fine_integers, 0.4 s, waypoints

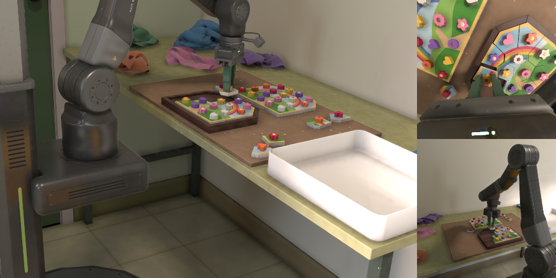R 510 20 80, 0 0 -100, -82 -58 0, 22. Base. Camera -519 -1417 632, 52 77 -38, 84 -54 4
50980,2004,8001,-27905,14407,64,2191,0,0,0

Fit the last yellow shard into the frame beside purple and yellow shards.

51036,1974,6398,-27852,14350,22,1162,-2,-3,2
